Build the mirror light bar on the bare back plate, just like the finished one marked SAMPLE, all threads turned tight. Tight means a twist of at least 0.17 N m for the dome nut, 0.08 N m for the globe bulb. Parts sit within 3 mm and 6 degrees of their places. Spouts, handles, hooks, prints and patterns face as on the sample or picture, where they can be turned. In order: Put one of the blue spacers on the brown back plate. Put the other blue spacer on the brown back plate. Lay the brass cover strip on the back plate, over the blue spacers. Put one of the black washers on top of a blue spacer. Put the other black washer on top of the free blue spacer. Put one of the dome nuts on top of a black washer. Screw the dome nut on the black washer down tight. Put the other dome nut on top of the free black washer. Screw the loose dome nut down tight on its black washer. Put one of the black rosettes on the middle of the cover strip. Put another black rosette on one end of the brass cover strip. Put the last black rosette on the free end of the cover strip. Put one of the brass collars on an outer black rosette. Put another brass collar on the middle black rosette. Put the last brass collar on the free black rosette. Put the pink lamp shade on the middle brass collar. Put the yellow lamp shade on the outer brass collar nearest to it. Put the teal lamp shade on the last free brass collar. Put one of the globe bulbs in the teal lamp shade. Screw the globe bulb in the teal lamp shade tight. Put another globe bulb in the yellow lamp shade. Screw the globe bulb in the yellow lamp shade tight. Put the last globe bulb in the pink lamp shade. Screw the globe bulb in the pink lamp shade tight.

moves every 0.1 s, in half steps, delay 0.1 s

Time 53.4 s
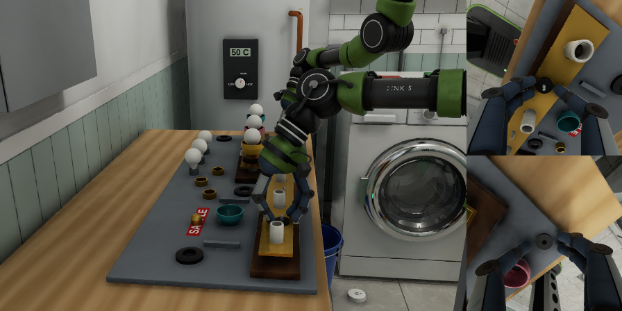C520 R548612615500600500574500567040t500471645i512528646m488528646e599528555 L522602448500600500404500471028t500523646i512478646m488478647e614529414

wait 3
R500498496
hold
hold
R502498498
hold
hold
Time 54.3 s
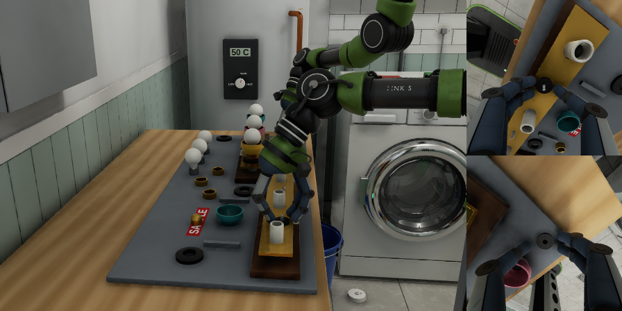C520 R548612615500600500574500567040t500471645i512528646m488528646e599528555 L522602448500600500404500471028t500523646i512478646m488478647e614529414

Rt500504500i500495500m500496500
hold
Rt500504500m500496500
Rt500504500i500495500m500496500
Rt500504500i500495500m500496500
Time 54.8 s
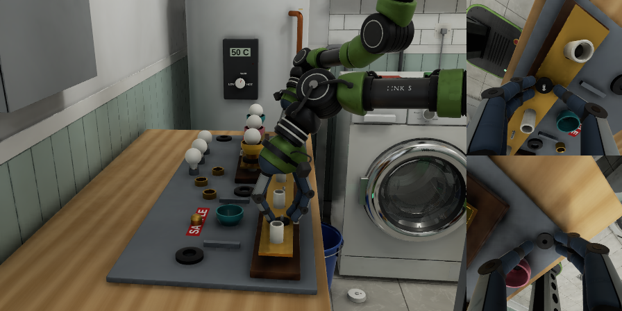C520 R548612615500600500574500567032t500475645i512524646m488524646e599528555 L522602448500600500404500471028t500523646i512478646m488478647e614529414

Rt500504500m500496500
Rt500504500i500495500m500496500
Rt500504500i500495500m500496500
Rt500504500m500496500
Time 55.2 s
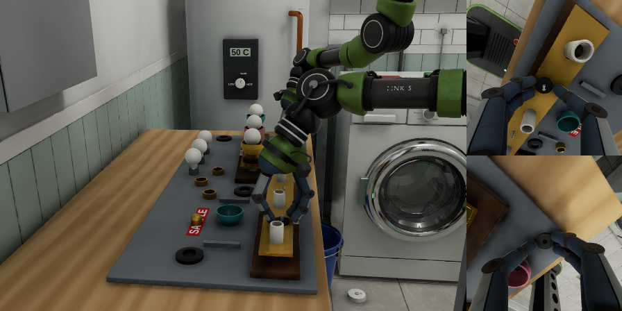C520 R548612615500600500574500567023t500480645i512518646m488520646e599528555 L522602448500600500404500471028t500523646i512478646m488478647e614529414

Rt500504500i500495500m500496500
Rt500504500i500495500m500496500
Rt500504500i500495500m500496500
Rt500504500i500495500m500496500
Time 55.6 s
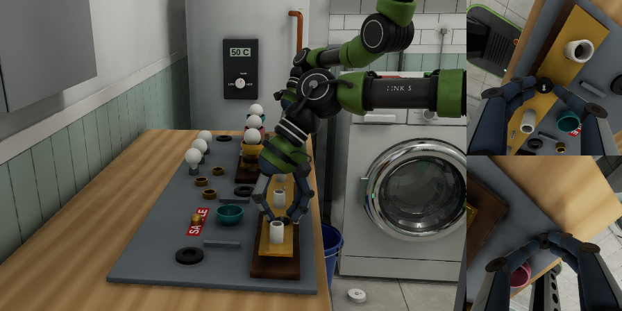C520 R548612615500600500574500567014t500484645i512514647m488515646e599528555 L522602448500600500404500471028t500523646i512478646m488478647e614529414

Rt500504500i500499499m500496500
Rt500504500i500500499m500501500
Rt500502499i500496498m500498499
Rt500505498i500492498m500495498
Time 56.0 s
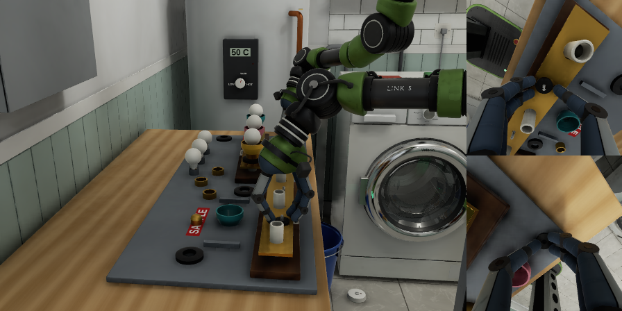C520 R548612615500600500574500567011t500487646i512514647m488514647e599528555 L522602448500600500404500471028t500523646i512478646m488478647e614529414

Rt500509496i500489497m500491497
R502490498 L500492500
R502474496 L494478502502498500500
R499448488 L482462505502494500500
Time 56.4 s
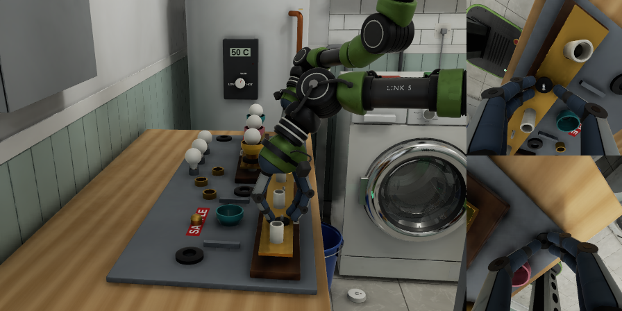C520 R548611615500600500574500567010t500486645i512513647m488514647e599528555 L521601448500600500404500471028t500523646i512478646m488478647e614529414

R498424474 L461448507500490500500
R494416447 L441438512500484500500
R490426415500498498500 L425430517500480500500
R483448389 L416426520500478500500
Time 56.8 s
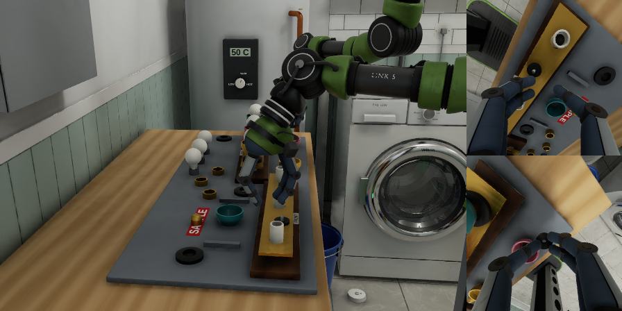C520 R547599609500600500574500567010t500486645i512513647m488514647e602530548 L514592450500600500407500464028t500523646i512478646m488478647e609530417

R480470374500498500500 L414422520500478500500
R481486368 L421426519500480500500
R483492367500498502500 L429434517500482500500
R483494367 L443450514500484500500
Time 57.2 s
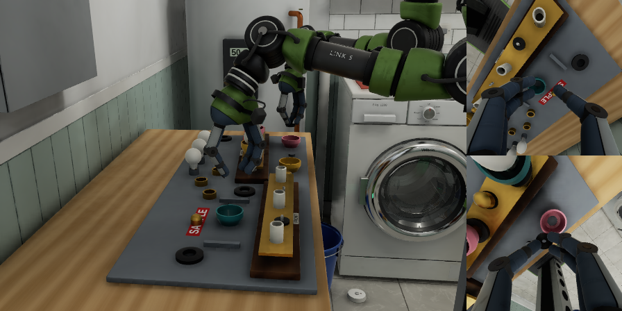C520 R543594587501600501574499568010t500486645i512513647m488514647e610531534 L498578454500600500412500452028t500523646i512478646m488478647e593531425

R483494369498496500500 L457464511500488500500
R481494368 L474480506500492500500
R481494368 L486490503
R481494368500498502500
